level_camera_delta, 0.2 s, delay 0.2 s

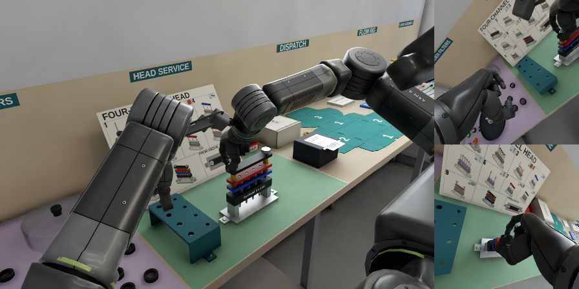R 22 394 685, 0 100 0, -27 0 96, 2, tips 28 36 106, 22 61 108, 7 45 63, -10 43 56, -22 42 51. L -120 336 476, 0 100 0, 51 0 -86, 16, tips 17 -25 106, 17 -69 107, 6 -43 74, -10 -41 66, -22 -39 60. Base. Camera 1390, -2 43 90, 100 4 0

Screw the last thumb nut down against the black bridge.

R505501502500500499515t495487501i498511499m500499505r500499503l500499503 L501500500500500500501t500500500i500500500m500500500r500500500l500500500 B500500500
